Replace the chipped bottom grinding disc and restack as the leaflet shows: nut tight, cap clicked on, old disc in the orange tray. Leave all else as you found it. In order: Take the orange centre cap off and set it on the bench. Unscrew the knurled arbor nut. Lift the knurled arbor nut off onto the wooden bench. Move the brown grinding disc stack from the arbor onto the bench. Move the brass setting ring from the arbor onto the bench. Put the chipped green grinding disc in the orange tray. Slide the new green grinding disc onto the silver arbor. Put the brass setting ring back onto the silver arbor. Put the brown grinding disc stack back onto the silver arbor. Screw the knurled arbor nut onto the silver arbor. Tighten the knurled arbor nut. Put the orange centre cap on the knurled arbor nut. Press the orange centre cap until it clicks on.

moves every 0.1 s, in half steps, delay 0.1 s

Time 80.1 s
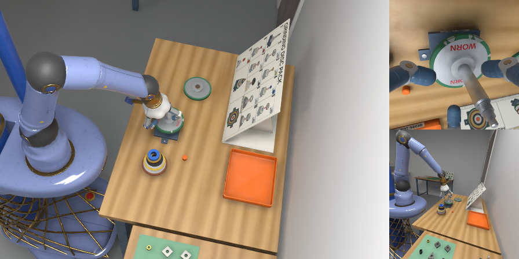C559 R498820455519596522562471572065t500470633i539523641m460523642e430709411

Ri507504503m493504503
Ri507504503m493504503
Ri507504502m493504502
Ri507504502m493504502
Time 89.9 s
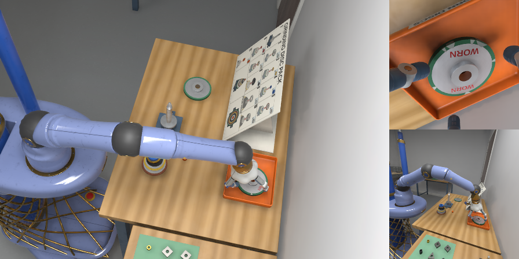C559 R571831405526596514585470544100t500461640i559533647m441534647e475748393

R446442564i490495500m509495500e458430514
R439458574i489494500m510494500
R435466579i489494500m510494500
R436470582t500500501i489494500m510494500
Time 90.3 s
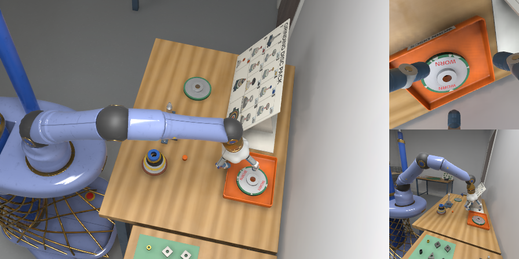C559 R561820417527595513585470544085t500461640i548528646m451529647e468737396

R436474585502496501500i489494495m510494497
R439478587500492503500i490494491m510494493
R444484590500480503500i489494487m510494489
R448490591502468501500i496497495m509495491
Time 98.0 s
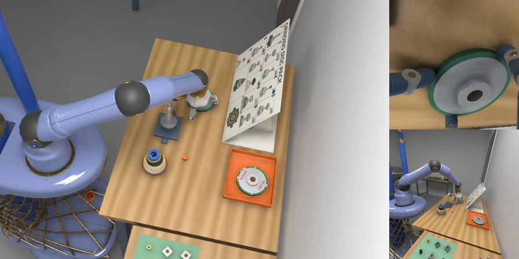C559 R532846486510596527534471590092t500469633i558529651m441529651e477744419

R500478500
R500468500
R500474500m523495502
R500488500
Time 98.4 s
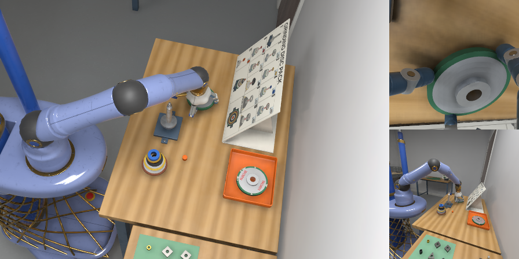C559 R532842486510596527534471590092t500468633i558528651m441528651e476742418

R500496500
hold
R500494500
R500484500
R498470499
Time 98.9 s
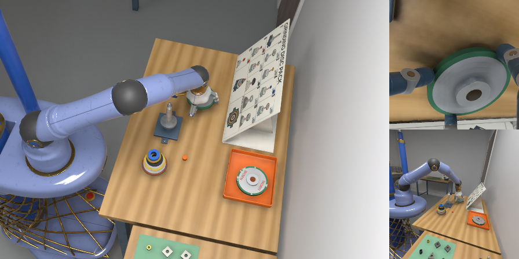C559 R532841486510596527534471590092t500468633i558528651m441528651e476742418

R495452496
R490438493501502498500
R485428487500510500500e466460485
R480424483500518500500e458454487
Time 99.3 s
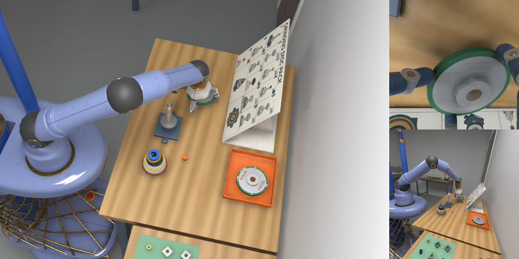C559 R531832486511596528534471589092t500468633i558528651m441528651e472737417

R474422478499522502500e448446490
R466422475499524502500
R464420471499526502500
R462424470499526502500
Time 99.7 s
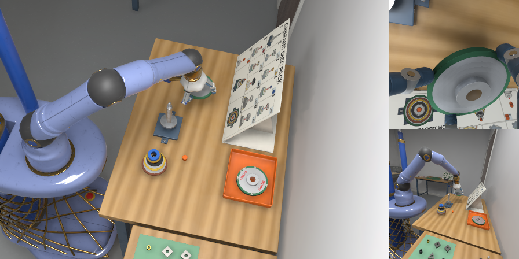C559 R525815481514596525547471583092t500468633i558528651m441528651e461725414

R457432464499524502500
R453444456499520502500
R448458450
R446474446502504501500
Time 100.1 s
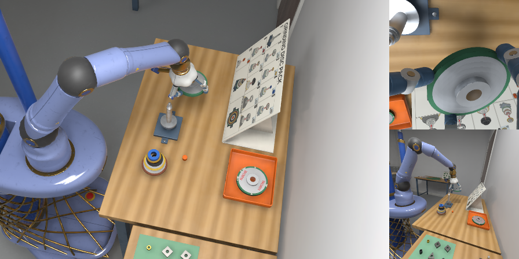C559 R515800472518596521562472573092t500468633i558528651m441528651e439712413

R444488442
R446496441499500502500
R455504450
R464510461
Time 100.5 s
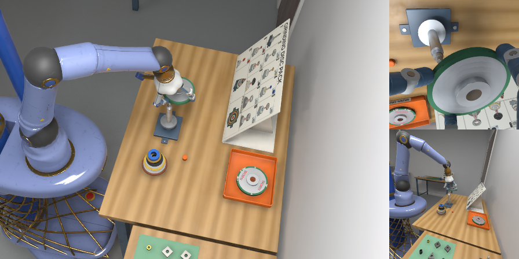C559 R505798462519596521562472573092t500468633i558528651m441528651e426708414

R478518476
R489522487
R496516495
hold
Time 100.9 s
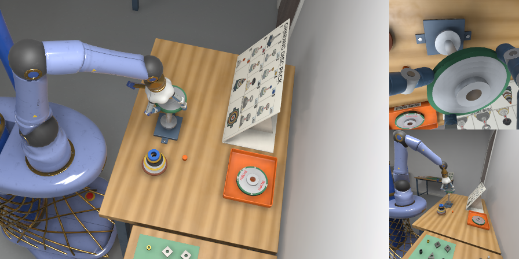C559 R500802456518596521562472573092t500467633i558528651m441528651e420706417

hold
hold
R500510497
R497522498
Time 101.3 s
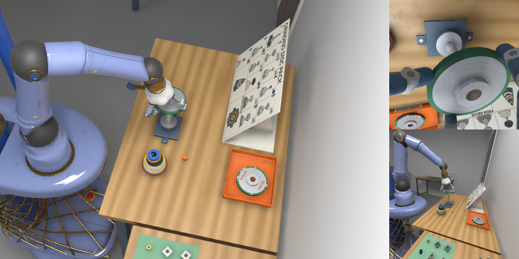C559 R500803456518596521562473573092t500467633i558528651m441528651e421707417

R497530498
R498534499
R498532499
R500528500
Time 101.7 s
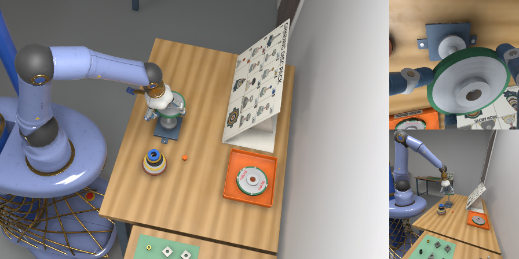C559 R499809456518596521562473573092t500467633i558528651m441528651e424707414

R500532500
R498544499
R498560499
R497568500
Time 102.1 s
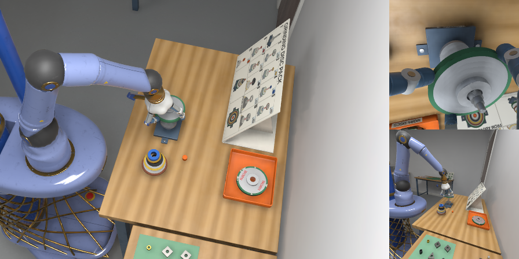C559 R499817456518596521562473573092t500468633i558528651m441528651e430709411

R497562500
R498552499
R498538499
R498526499
